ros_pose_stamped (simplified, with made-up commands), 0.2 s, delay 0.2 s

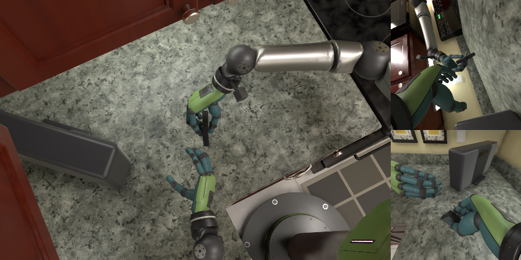R 558 114 1029, -46 31 -83, 58 82 -2, 10, tips 16 33 124, 21 59 125, 3 57 126, -13 56 121, -28 54 110. L 519 231 1068, 95 8 -29, -12 98 -14, 70, tips 15 -5 125, 21 -89 125, 4 -89 125, -12 -90 122, -28 -92 108. Camera 363 323 2127, 19 -17 -97, -68 -74 0
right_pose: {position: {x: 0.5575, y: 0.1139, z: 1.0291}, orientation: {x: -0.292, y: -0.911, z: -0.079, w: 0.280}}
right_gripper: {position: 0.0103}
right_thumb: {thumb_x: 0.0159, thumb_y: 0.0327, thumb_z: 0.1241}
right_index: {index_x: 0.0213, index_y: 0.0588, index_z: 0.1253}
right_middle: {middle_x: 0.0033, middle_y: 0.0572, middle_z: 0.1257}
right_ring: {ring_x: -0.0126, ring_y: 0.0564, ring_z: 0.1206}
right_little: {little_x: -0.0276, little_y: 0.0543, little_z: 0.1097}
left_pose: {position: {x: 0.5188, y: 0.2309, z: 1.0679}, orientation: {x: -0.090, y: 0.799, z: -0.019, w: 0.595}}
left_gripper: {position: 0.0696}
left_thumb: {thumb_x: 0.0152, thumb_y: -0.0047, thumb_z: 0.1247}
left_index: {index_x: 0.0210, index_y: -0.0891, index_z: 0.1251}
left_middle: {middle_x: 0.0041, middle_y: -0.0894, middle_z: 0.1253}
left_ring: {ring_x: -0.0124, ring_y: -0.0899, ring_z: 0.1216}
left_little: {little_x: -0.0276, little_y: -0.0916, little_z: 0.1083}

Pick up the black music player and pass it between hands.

right_pose: {position: {x: 0.5583, y: 0.1027, z: 1.0542}, orientation: {x: -0.244, y: -0.874, z: -0.114, w: 0.405}}
right_gripper: {position: 0.0000}
right_thumb: {thumb_x: 0.0162, thumb_y: 0.0547, thumb_z: 0.1160}
right_index: {index_x: 0.0205, index_y: 0.0463, index_z: 0.1205}
right_middle: {middle_x: 0.0039, middle_y: 0.0498, middle_z: 0.1225}
right_ring: {ring_x: -0.0125, ring_y: 0.0553, ring_z: 0.1201}
right_little: {little_x: -0.0274, little_y: 0.0538, little_z: 0.1096}
left_pose: {position: {x: 0.4983, y: 0.1881, z: 1.0529}, orientation: {x: -0.013, y: 0.773, z: -0.058, w: 0.632}}
left_gripper: {position: 0.0691}
left_thumb: {thumb_x: 0.0153, thumb_y: -0.0045, thumb_z: 0.1247}
left_index: {index_x: 0.0210, index_y: -0.0890, index_z: 0.1259}
left_middle: {middle_x: 0.0040, middle_y: -0.0885, middle_z: 0.1253}
left_ring: {ring_x: -0.0125, ring_y: -0.0898, ring_z: 0.1216}
left_little: {little_x: -0.0272, little_y: -0.0917, little_z: 0.1081}
